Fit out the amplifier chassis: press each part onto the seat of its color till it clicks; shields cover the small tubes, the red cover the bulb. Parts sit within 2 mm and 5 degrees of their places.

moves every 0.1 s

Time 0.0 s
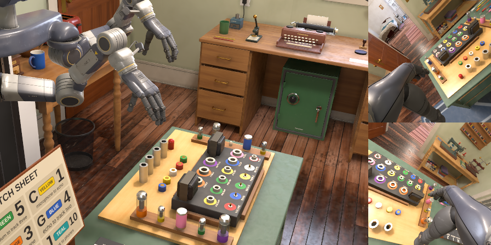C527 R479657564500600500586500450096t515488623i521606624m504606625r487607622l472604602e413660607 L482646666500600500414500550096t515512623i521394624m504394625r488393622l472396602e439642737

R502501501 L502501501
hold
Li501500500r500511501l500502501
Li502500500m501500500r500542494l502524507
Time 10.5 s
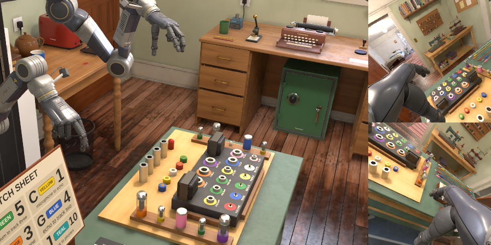C527 R423676551500600500586500450096t515488623i523606624m506606625r490540566l478539560e353682581 L491628628518592466425536556096t515512623i523394624m506394625r490460567l479461559e446662683

L491547491503496506500e465530470
L488549494505496507500e463526476
L485548498507496507500e462522482
L484546502509496506500e462519487
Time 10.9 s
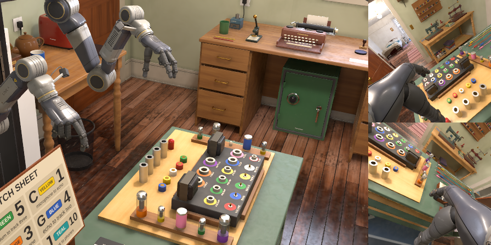C527 R423676551500600500586500450096t515488623i523606624m506606625r490540566l478539560e353682581 L484651625510596475418522553096t515512623i523394624m506394625r490460567l479461559e429674672

L483544505510496506500e464516491
L483540507510497506500e466513496
L483535509509498505500e470510499
L485530511509498504500e474508501
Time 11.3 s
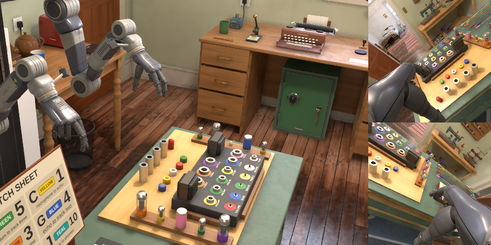C527 R423676552500600500586500450096t515488623i523606624m506606625r490540566l478539560e353682581 L475668629503599490415508551096t515512623i523394624m506394625r490460567l479461559e414680670

L488524510508498503500e478505502
L490519509507499502500e483503503
L493514507505500502500e488503503
L497509505503500502500e493501501
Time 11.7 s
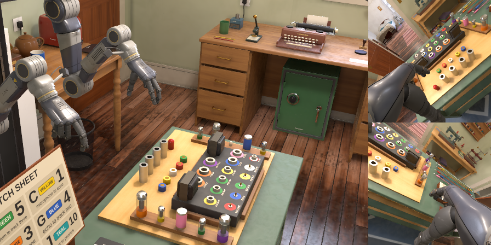C527 R423676552500600500586500450096t515488623i523606624m506606625r490540566l478539560e353682581 L471675633501600498414502551096t515512623i523394624m506394625r490460567l479461559e406682672

L499505502
L501502501
hold
hold
hold
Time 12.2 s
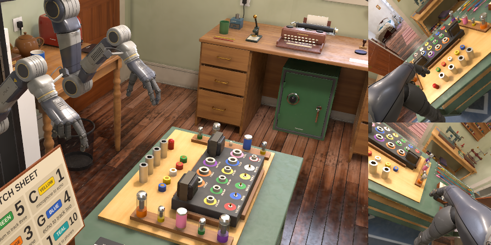C527 R423676552500600500586500450096t515488623i523606624m506606625r490540566l478539560e353682581 L470676634500600500414500551096t515512623i523394624m506394625r490460567l479461559e405682672

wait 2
L503502501
hold
L503502500
hold
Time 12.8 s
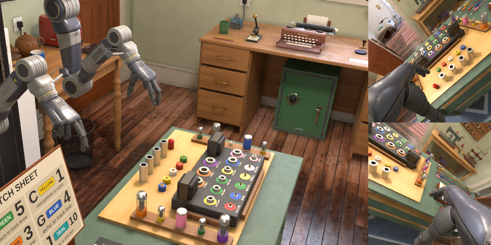C527 R423676552500600500586500450096t515488623i523606624m506606625r490540566l478539560e353682581 L471676634500600500414500551096t515512623i523394624m506394625r490460567l479461559e405682672

hold
R502500500t500504501i500493501m500496500 Lt500496501i500507501m500504500
R502499500t500512501i500485501m500488500 L501500501t500488501i500515501m500512500
Ri501486501m500488500 Li501514501m500512500
Rt500513500i501489500m500488500 Lt500487500i501511500m500512500
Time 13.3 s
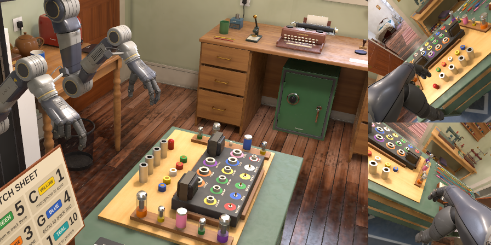C527 R423676551500600500586500450081t515498624i523592626m506596625r490540566l478539560e354682581 L471676634500600500414500551081t515502624i523408626m506404625r490460567l479461559e406682672

Rt500512500i500489500m500488500 Lt500488500i500511500m500512500
Rt500513500i500489500m500488500 Lt500487500i500511500m500512500
Rt500513500i500489500m500488500 Lt500487500i500511500m500512500
Rt500510500i500495500m500493500 Lt500490500i500505500m500506500 B502501501
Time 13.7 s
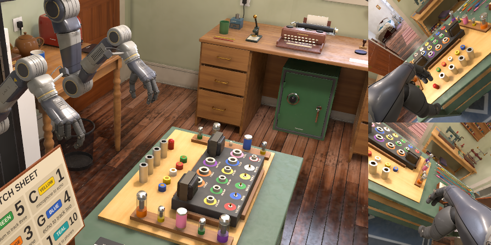C527 R423676551500600500586500450052t515513624i524579626m506582625r490540566l478539560e354682581 L471676634500600500414500551052t515487624i524421626m506418625r490460567l479461559e406682672

Rt500503500i500496500m500495500 Lt500497500i500504500m500505500 B509503503
Rt500502500m500496500 Lt500498500m500504500 B520507507
Ri500497500m500498500r500500499l501500499 Li500503500m500502500r500499499 B531511511
Ri500500499m500498500 Li500501500m500502500 B539515515
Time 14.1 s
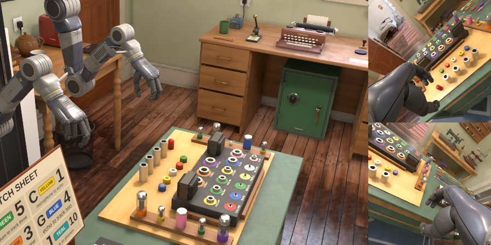C527 R430675551501600500587499451042t515517624i524575626m506576625r490540566l479539560e364682579 L476674634501600500413501549043t515483624i524425626m506424625r490460567l479461559e414682671

Rt500501500 B544518519
R509505500i500501500 Li500499500 B550521523
B551521522
L503502487502500500500 B551519520
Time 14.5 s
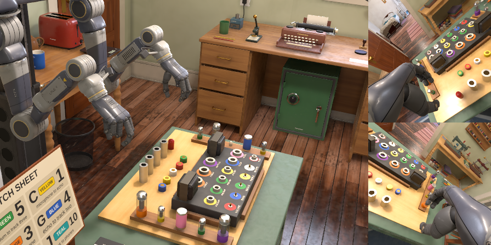C527 R463675555500600499590500457042t515518624i524575625m506575625r490540566l479539559e393682576 L504676641500600499410500543042t515482624i524425626m506425625r490459566l479461559e438682671

B548518519
B544517517
B538515515
R501500504500500500500 B530512512
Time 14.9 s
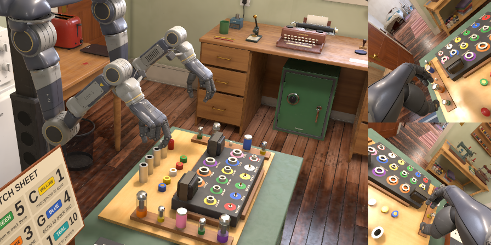C527 R488675556500600500592500462041t515518624i524575625m506575625r490540566l479539559e417682575 L525676644500600500408500539042t515482624i524425626m506425625r490459566l479461559e457682672

B520508508
B510504504
hold
hold
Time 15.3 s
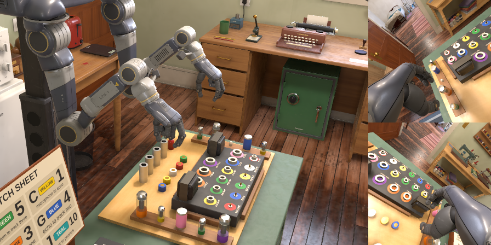C527 R496676558500600500593500463041t515518624i524575625m506575625r490540566l479539559e424682576 L532676646500600500407500537042t515482624i524425626m506425625r490459566l479461559e463682673

L500501499
hold
hold
hold
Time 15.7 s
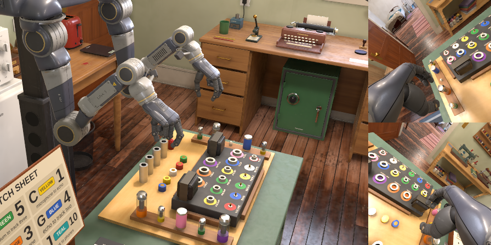C527 R495675558500600500593500463041t515518624i524575625m506575625r490540566l479539559e424682575 L530676646500600500407500537042t515482624i524425626m506425625r490459566l479461559e463682673

hold
hold
hold
R502502500i500499500m500499500
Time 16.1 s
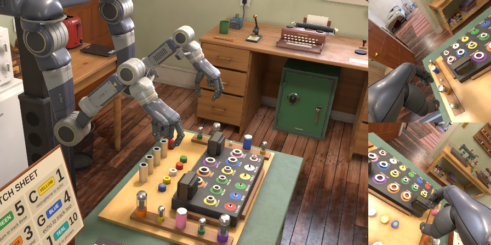C527 R495675558500600500593500463041t515518624i524575625m506575625r490540566l479539559e425682575 L530675646500600500407500537042t515482624i524425626m506425625r490459566l479461559e463682673

R504504505500498500500t500503500i500498500m500498500
R506509513500496500500t500508499i500496499m500496499r500500499l500500499
R509518524500492500500t500502500i500499500m500499500r500500501l500500501
R511527533500489500500t500499500m500501500r500500501l500500501
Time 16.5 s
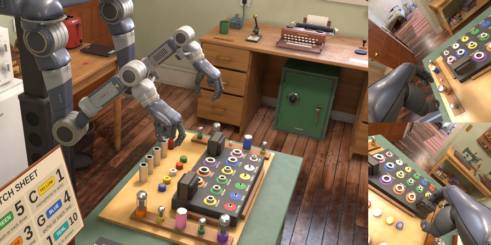C527 R497679564500600500595500469033t515523624i524572625m506572625r490540565l479539559e422682577 L531676646500600500407500537042t515482624i524425626m506425625r490459566l479461559e463682673

R512533537500488500500
R513535537500487500500
R513536537500487500500
R512537536500487500500
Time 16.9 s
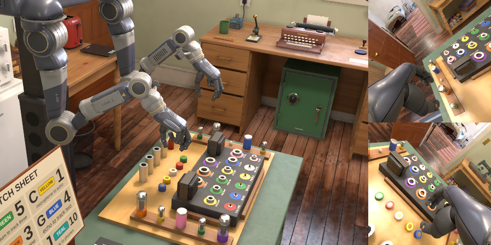C527 R502692578500600500599500486038t515520624i524573625m506574625r490540566l479539560e415683579 L530675646500600500407500537042t515482624i524425626m506425625r490459566l479461559e463682673

R511538535501487500500
R511538534501487499500
R510537529500489499500
R508533523500490500500
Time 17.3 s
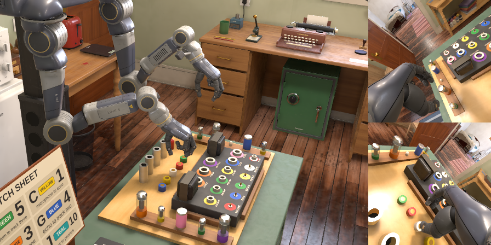C527 R506709595500600500600500507038t515520624i524573625m506574625r490540566l479539560e413683579 L530676646500600500407500537042t515482624i524425626m506425625r490459566l479461559e463682673

R505524514500493500500
R503516506500496499500
R502510502
hold
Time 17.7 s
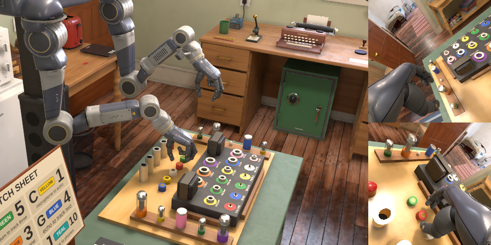C527 R508716600500600500599500515038t515520624i524573625m506574625r490540566l479539560e412683579 L530676646500600500407500537042t515482624i524425626m506425625r490459566l479461559e463682673

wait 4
R502503498
hold
hold
hold
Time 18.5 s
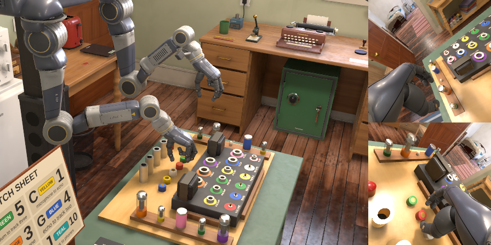C527 R508717599500600500599500514038t515520624i524573625m506574625r490540566l479539560e412683579 L530676646500600500407500537042t515482624i524425626m506425625r490459566l479461559e463682673

R501506500 L509503497500496500500t500495500i500506500m500505500
R501510500 L516506495500492500500
R501514500 L524514493500487500500t500495500i500506500m500505500
R501516500t500504500i500496500m500496500 L530521492500483500500t500496500i500503500m501504500
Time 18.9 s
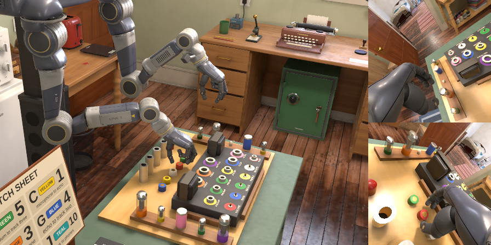C527 R507719599500600500599500514038t515520624i524573625m506574625r490540566l479539560e411683579 L536678644500600500403500526032t515478624i524431626m506430625r490459566l479461559e465681671

R501515500i500495500m500495500 L531526492500482500500t500499500m501500500
R501511500t500504500i500495500m500495500 L529529492500481500500t500496499i500503499m500502499r500500499
R501507500t500504500i500495500m500495500 L527531492500481499500t500498500i500501500m500501500r500501500
Ri500495500m500495500 L525533493500481499500t500496499i500502499m500503499r500500499
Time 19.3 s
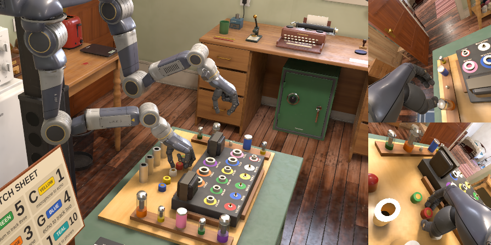C527 R507723599500600500599500514029t515524624i524568625m506568625r490540566l479539560e411683579 L547688641499600500400499501027t515474624i524434625m506432625r490460566l479461559e468680669

R502503500t500504500i500495500m500495500 L522534494500482499500t500492498i499504499m500504499r500500497l500500498
Rt500504500i500495500m500495500 L519536495500482499500t499500500i500499500m500500501r500500501l500500501
R502497499t500499500i500497500m500495500 L515537496500482500500m500498501r500500501l500500501
R502489497500501501500t500505499i499498499m500498499r500500499l500500499 L511536497500483500500m500498501
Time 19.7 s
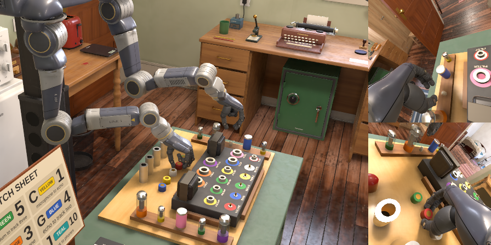C527 R507723600500600500599500515022t515526625i524563626m506563626r490540566l479539560e411683579 L556705639500600500405499470023t515472624i524434625m506433625r490460566l479461559e470679666

R507478489500503500500t501511497i499496498m500497498r500500497l500500497 L506528497500489500500t500502501
R513472480500505500500t501517495i499495498m500496497l501500497 L503519498
R519474471500506501500t501515496r500500497 L502510499500499499500
R523479464500506501500i499493498m500493497r500500497l501501497
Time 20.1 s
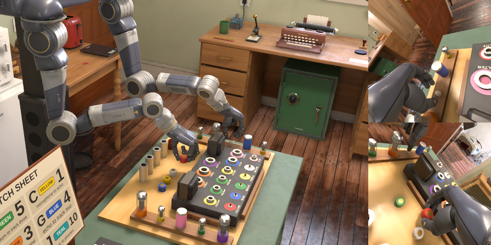C527 R512711591500600500600500508019t515529624i524563625m506564625r490540563l479539557e417683578 L557713639500600500408500460026t515474625i524433625m506433625r490460566l479461560e470679665

R525484461500506500500i499492498
R526487460500506500500r500500497
R526490458500506500500r500500497l500500498
R526492458500506500500
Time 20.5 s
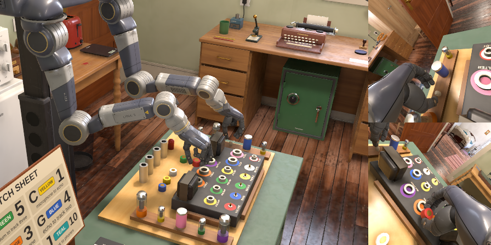C527 R522704573500600501600500498019t515528624i524563625m506563625r490540560l479540554e429681575 L557713639500600500408500460026t515474625i524433625m506433625r490460566l479461560e470679666

R527494459499506500500t502513497r500501497l500500498
R528496458499506500500
R528499457500506500500
R528500457500507500500r500501499l500501499
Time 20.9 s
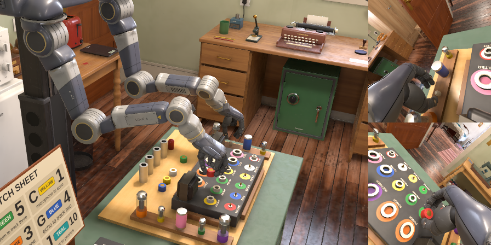C527 R532701557500600500600500490019t515528624i524562625m506563625r490541557l479540552e441676570 L557713639500600500408500460026t515474625i524433625m506433625r490460566l479461560e470679666

R528503458500507500500
R527506458500506499500
R524510464499505499500m500494498r499501499l500501499
R520514471499505500500
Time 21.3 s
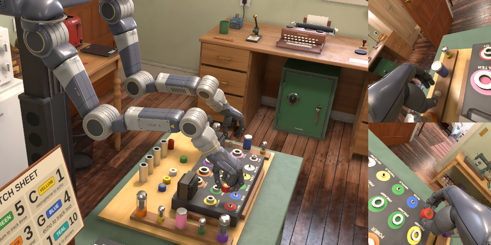C527 R542702539500600501598501480019t515528624i524562625m506563625r490541557l478541551e451668563 L557713639500600500408500460026t515474625i524433625m506433625r490460566l479461560e470679666

R514515482
R508513491500502499500
R505509497
hold
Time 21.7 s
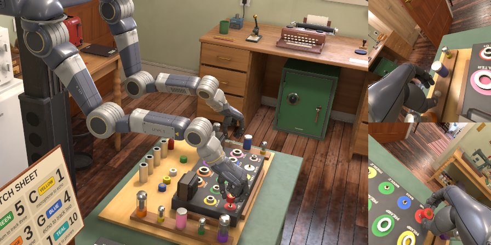C527 R546707532500600500597500476019t515528624i524562625m506563625r490542556l478542551e453666562 L557713639500600500408500460026t515474625i524433625m506433625r490460566l479461560e470679666

hold
hold
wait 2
L503503498
L503504497
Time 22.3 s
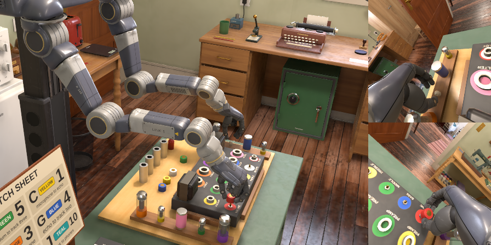C527 R546707533500600500597500476019t515528624i524562625m506563625r490542556l478542551e453666562 L557713639500600500408500460026t515474625i524433625m506433625r490460566l479461560e470679666

hold
hold
hold
R504505498
R504507498
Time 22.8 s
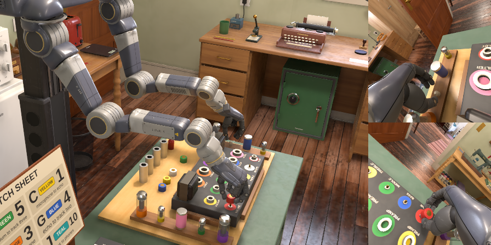C527 R546707533500600500597500476019t515528624i524562625m506563625r490542556l478542551e453666562 L557713638500600500408500460026t515474625i524433625m506433625r490460566l479461560e470679665

R504511498
R504514498
R504512499t503514496r500501500
R504509499
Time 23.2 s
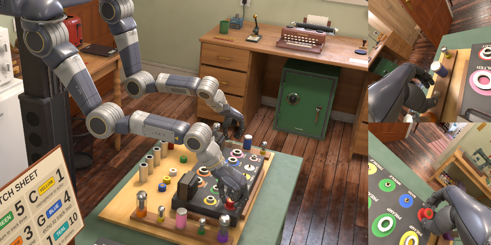C527 R546711532500600500597500476019t516528624i524563625m506563625r490542556l478542551e453666562 L557713638500600500408500460026t515474625i524433625m506433625r490460566l479461560e470679665

hold
hold
Rt501510497i499494498m500495498
Rt500503499i500498499m500498499
R504503499t500499500i500501500m500501500
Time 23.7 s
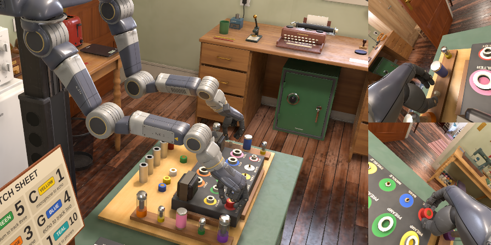C527 R546711532500600500597500476020t516528624i524563625m506563625r490543556l478542551e453666562 L557713638500600500408500460026t515474625i524433625m506433625r490460566l479461560e470679665

R504501499t500498500i500502500m500502500
R504497499500500501500t500497500i500503500m500503500
R504492498t500497500i500503500m500503500
R504491498500500501500t500498500i500504500m500503500
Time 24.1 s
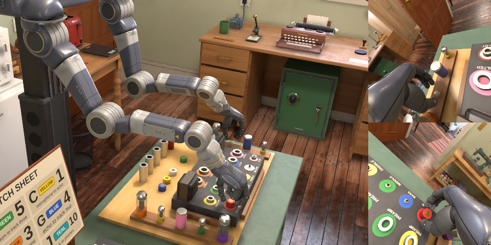C527 R546709533500600500597501476026t516525624i525566625m506567625r490543556l478542551e453666562 L557713638500600500408500460026t515474625i524433625m506433625r490460566l479461560e470679665

R504494498500500502500t499504500i499496500m500496500r500497510l501497509
R505498498t499512500i499489500m500489500
Rr500499508
R504504499t500506500i500494500m500495500
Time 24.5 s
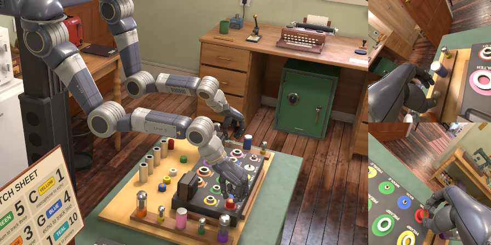C527 R546706532498600500597502476014t515531624i524560626m507560625r490540565l479539559e454665561 L557713638500600500408500460026t515474625i524433625m506433625r490460566l479461560e470679665

Rt500503500m500498500
R503504499t500501499i500498499m500498499
R503505498t501511497i499494498m499494498r500500498l500500498
R503510498t500502500i500498500m500499500r501500500l501500500
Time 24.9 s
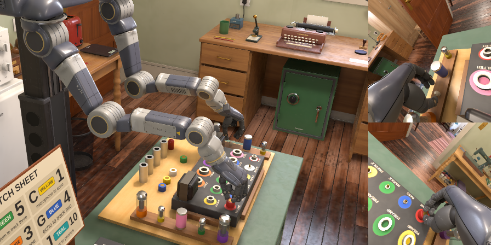C527 R546707533498600500597502476002t515538623i524555625m506555624r490540566l479539559e454665562 L557713638500600500408500460026t515474625i524433625m506433625r490460566l479461560e470679665

R502515499t501508498i499496499m500497499r500500498l500500499
R500518500t500496502i501505501m500503501r500500501l500500501
R499523500t500495502i501506502m500503501
R498527500t500494502i501506502 L504503498
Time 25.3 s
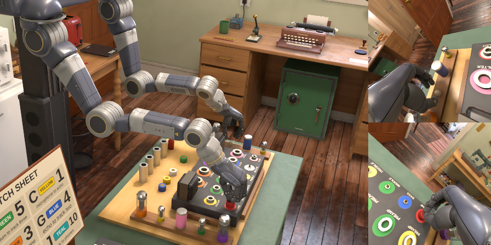C527 R546708533500600500597500476000t515541623i523553624m506554624r490540565l478539559e454666562 L557713639501600499408500460026t515474625i524433625m506433625r490460566l479461560e470679665

R498529500t500493502i501507502m500504502
R498529500t500492502i501508502m500504502
Rt500491503i501508503
Rt500490504i502508503m501505503
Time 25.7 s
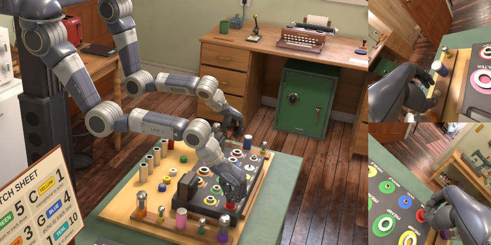C527 R546708533501600499597499476000t515542623i523553624m506555624r490540566l478539560e453666562 L557713639501600499408500460026t515474625i524433625m506433625r490460566l479461560e470679665

Rt500497501i501504501m500501501
R499528500t501504499i500499500m500498499r500500497l501501498
R501522499t501504498m500497499 L504506498
R502513499t501503499i500499500r500500498 L504510498
R502502499t501500500i500502501m500502501 L504515499
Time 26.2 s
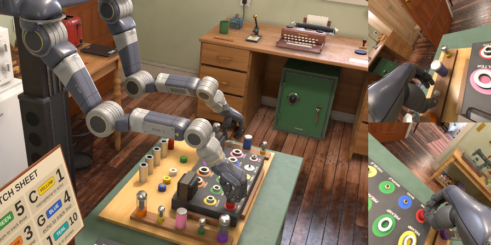C527 R546708533499600500597501476000t515542622i523553624m506553624r490540563l479540558e454665562 L557715639500600500408500460026t515474625i524433625m506433625r490460566l479461560e470679665

R500489501t500494501i501506501m500505501r500500502l500499501 L503517501t500495500i500504500m500505500
R491475509t500482502i501515501m500515501l500500502 L501513501t500494500
R480469519t500479502i501518501m500518501r500500502l500500502 L500509501t500494500i500505500m500506500
R471476527t500484501l500500501 L500506500500500500500t500495500i500505500m500506500
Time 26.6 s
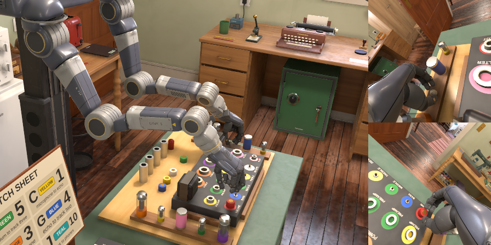C527 R541698537498600500597502476023t515528624i524567625m506567625r490540565l479540559e450669564 L557720639500600500408500460016t515468625i524437625m506438626r490460566l479461560e469679666

R467484531i500507500r500500501 L502505499t500495500i500505500m500506500
R465493533501500500500 L503505498t500495500i500505500m500506500
R463499534 Lt500497500i500505500m500506500
R462504534 Lt500498499i500501500m500501499
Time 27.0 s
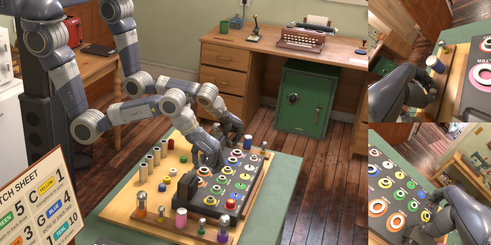C527 R524693552499600500597501476038t515520625i524573625m506573625r490540566l479539560e437677571 L557720639500600500408500460007t515465625i524442626m507444626r490460566l479461560e469679666

R463508534 L502502499t501493498i499502499m500502498r500500499l500500499
R464514534 L502495499t502488496i499503498m499504497r500500497l500500497
R465520532500499500500 L503486498t502487496i499505498m499506497l501500497
R468527529 L504477496500504500500i499506498r500500497
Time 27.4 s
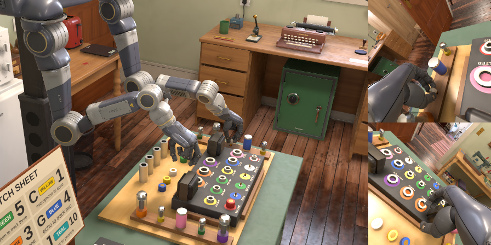C527 R507698567500600500597500476038t515520625i524574625m506573625r490540566l479539560e418683578 L557716639500600500408500460005t515463624i524441625m506444625r490460564l479461557e470679666

R472533526 L506471492501508500500t501493498i499505499m500503499r500500497l501499498
R480536519 L511473481501512500500i499506498l501499498
R489536512 L517479469500516501500r500500497l500500498
R496529505 L521487463500518501500r500500497l500500498
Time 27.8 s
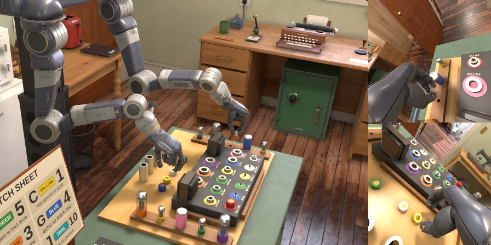C527 R497712576500600500597500476038t515520625i524574625m506573625r490540566l479539560e402683581 L561704632500600500403500477005t515463624i524442625m506445625r490460561l479460555e475676663

R500519501 L523492460500518500500
R501511500 L522496459500518500500t500492497r500499498l500499498
L522499460500518500500t501490497i498506498m500504498r500499498l500499498
L521504462500518499500t501489497
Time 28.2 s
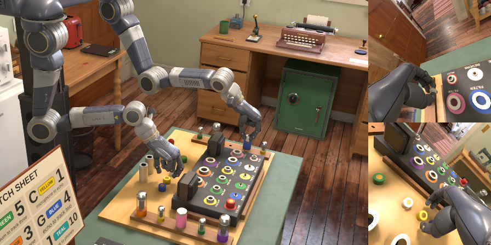C527 R497717577499600500597501476038t515520625i524574625m506573625r490540566l479539560e400683582 L569701614499600501400499505005t515463624i524442625m506445625r490459558l478459552e485670657

L519509465500516499500r500499499l500499499
L514513476499511500500i498507497
L510513487499507500500t501489496r499499499
L506509495r499499499
